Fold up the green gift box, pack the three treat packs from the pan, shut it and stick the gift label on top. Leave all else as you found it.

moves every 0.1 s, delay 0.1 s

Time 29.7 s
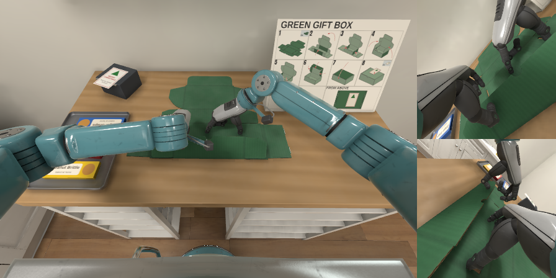C554 R515626348499600501400499505070t515488622i515602625m506544574e584576295 L483619340490599513499513401029t516484607i516423608m506456574e415574294 E500554

L494491514500512500500
L489482525500524500500t499499499
L485485529500529500500
L485497525500529500500t500500499
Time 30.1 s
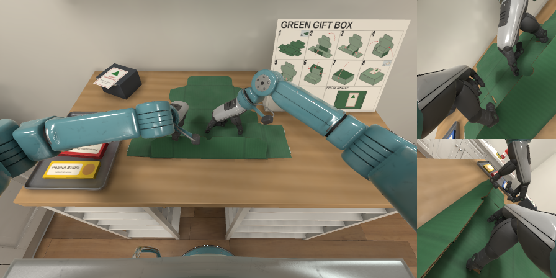C554 R515626348499600501400499505070t516488622i516602625m506544574e585576295 L479614347493599515472513405028t515482606i516423608m506456574e406567293 E500554

L484504523500529500500t501501500e473480490
Rt499505501 L483507521500530499500
Ri500489502 L482508521499530499500
L482509521500529499500
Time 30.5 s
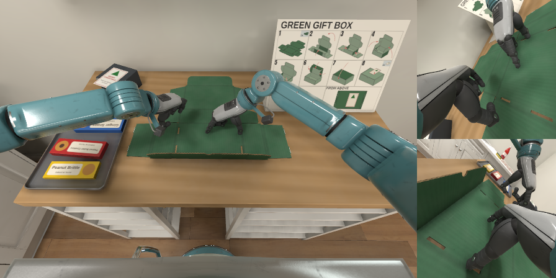C554 R515626348499600501400499505070t516488622i515602625m506544574e585576295 L473617355500599516434512425028t516483606i516423608m506456574e397559290 E500554

L484507520500526499500
L486506519500523499500
L487506519501522500500
Ri500488503 L487509518500524500500e517521505
